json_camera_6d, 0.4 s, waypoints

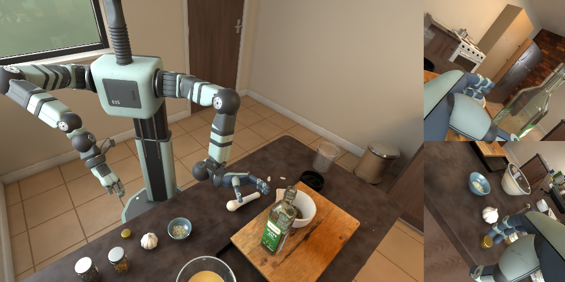R -340 176 835, -2 78 62, 74 43 -52, 45, tips 13 10 104, 20 67 105, 6 68 105, -8 34 55. L 131 165 734, 46 55 -70, -89 28 -36, 81, tips 13 11 103, 18 -89 104, 3 -90 105, -11 -90 102. Camera 794, 3 -78 -62
{"right": {"position": [-0.340, 0.176, 0.835], "rotation": [0.673, -0.451, 0.586, 0.739, 0.429, -0.519], "gripper": 0.045, "thumb": [0.013, 0.010, 0.104], "index": [0.020, 0.067, 0.105], "middle": [0.006, 0.068, 0.105], "ring": [-0.008, 0.034, 0.055]}, "left": {"position": [0.131, 0.165, 0.734], "rotation": [0.000, -0.789, -0.614, -0.888, 0.282, -0.363], "gripper": 0.081, "thumb": [0.013, 0.011, 0.103], "index": [0.018, -0.089, 0.104], "middle": [0.003, -0.090, 0.105], "ring": [-0.011, -0.090, 0.102]}}

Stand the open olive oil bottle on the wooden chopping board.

{"right": {"position": [-0.340, 0.176, 0.835], "rotation": [0.671, -0.449, 0.590, 0.741, 0.429, -0.516], "gripper": 0.046, "thumb": [0.013, 0.010, 0.104], "index": [0.020, 0.068, 0.105], "middle": [0.005, 0.068, 0.105], "ring": [-0.008, 0.034, 0.055]}, "left": {"position": [0.124, 0.156, 0.735], "rotation": [0.001, -0.786, -0.619, -0.888, 0.284, -0.362], "gripper": 0.081, "thumb": [0.013, 0.011, 0.103], "index": [0.018, -0.089, 0.104], "middle": [0.003, -0.090, 0.105], "ring": [-0.011, -0.090, 0.102]}}
